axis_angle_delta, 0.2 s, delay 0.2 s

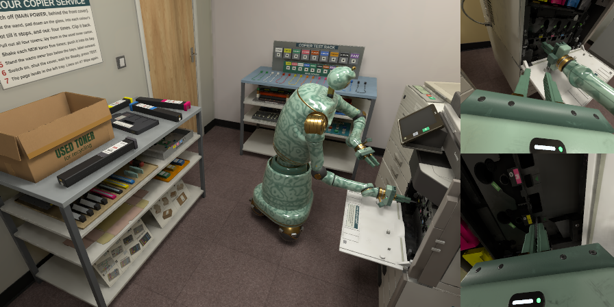R 716 -199 600, 100 1 -2, -2 0 -100, 4. L 529 -9 675, 73 -59 -35, -63 -78 0, 28. Base. Camera 330 -1739 1629, -36 79 -50, 91 41 0

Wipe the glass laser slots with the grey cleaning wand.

right position: 3.2 0.0 -0.2; rotation: -0.03 1.00 -0.02 1.8; gripper: 0.0
left position: 0.0 0.0 0.0
base: 0.0 0.0 0.0
